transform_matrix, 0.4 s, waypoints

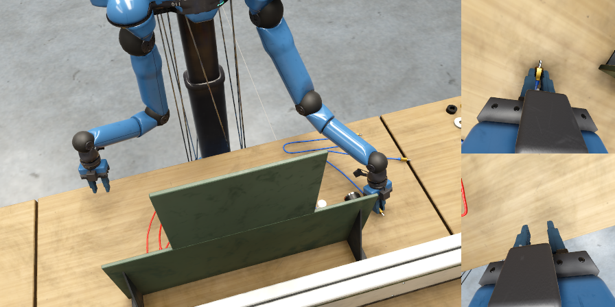R 298 -491 132, 25 -5 -97, -18 -98 0, 37. L 606 507 16, 35 10 -93, 27 -96 0, 16. Base. Camera 1206 -140 1473, -57 10 -82, 24 97 -6
right matrix: 0.951 -0.176 0.254 0.298 -0.169 -0.984 -0.049 -0.491 0.259 0.003 -0.966 0.132; gripper: 0.037
left matrix: 0.896 0.274 0.351 0.606 0.255 -0.962 0.100 0.507 0.365 0.000 -0.931 0.016; gripper: 0.016
base: 0.000 0.000 0.000

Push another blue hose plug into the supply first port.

right matrix: 0.951 -0.176 0.254 0.298 -0.169 -0.984 -0.049 -0.491 0.258 0.004 -0.966 0.132
left matrix: 0.895 0.270 0.355 0.599 0.251 -0.963 0.099 0.503 0.368 0.000 -0.930 0.034; gripper: 0.000
